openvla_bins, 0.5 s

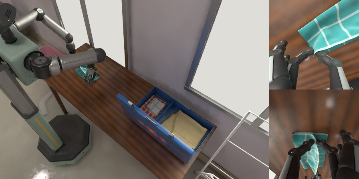R -381 -113 1836, -8 54 84, -64 61 -46, 0, tips 0 -8 146, 23 78 145, 0 8 148, -23 77 145. L -543 -230 1923, 4 62 79, 25 75 -61, 0, tips 0 10 144, 23 -80 144, 0 -7 145, -23 -80 144. Base. Camera 1452, 0 -60 -80

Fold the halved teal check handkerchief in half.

120 140 130 126 128 128 0 128 128 128 128 128 128 128 128 128 128 128 128 120 140 131 128 128 128 1 128 128 128 128 128 128 128 128 128 128 128 128 128 128 128
